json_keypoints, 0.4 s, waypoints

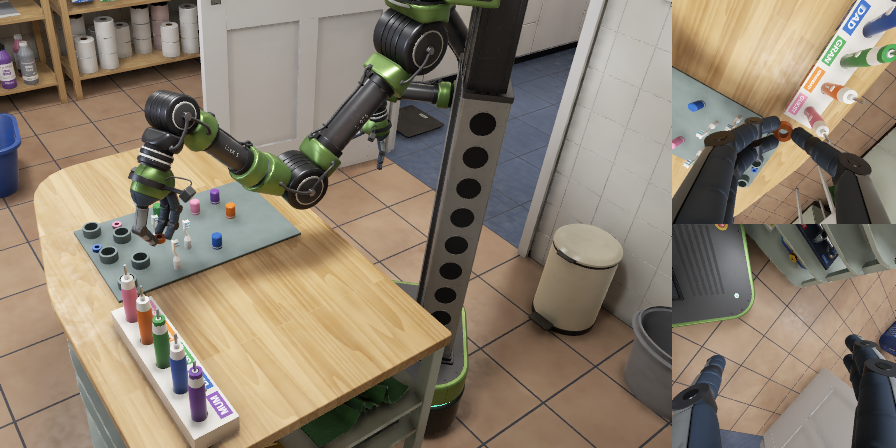R 185 -219 760, 37 0 -93, 93 0 37, 126, tips 0 -75 146, 12 74 147, -12 74 147. L 507 632 1035, 0 -1 -100, 35 94 -1, 12, tips 0 16 145, 12 -13 146, -12 -12 146. Base. Camera 103 1579 1806, 6 -80 -59, -99 -12 6
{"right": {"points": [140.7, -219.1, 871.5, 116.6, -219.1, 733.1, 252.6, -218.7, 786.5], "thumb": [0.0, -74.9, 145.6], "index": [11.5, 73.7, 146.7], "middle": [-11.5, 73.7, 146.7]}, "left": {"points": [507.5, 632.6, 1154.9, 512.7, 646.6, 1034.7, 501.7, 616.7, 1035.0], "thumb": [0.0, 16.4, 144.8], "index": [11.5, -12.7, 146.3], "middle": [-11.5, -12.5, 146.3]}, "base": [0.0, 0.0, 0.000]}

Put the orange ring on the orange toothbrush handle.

{"right": {"index": [11.5, 73.6, 146.8], "middle": [-11.5, 73.6, 146.8]}, "left": {"points": [508.5, 727.9, 1152.6, 511.1, 737.8, 1032.6, 507.0, 718.3, 1032.5], "thumb": [0.0, 11.7, 143.5], "index": [11.5, -9.4, 145.1], "middle": [-11.5, -9.4, 145.1]}, "base": [0.0, -0.1, 0.000]}
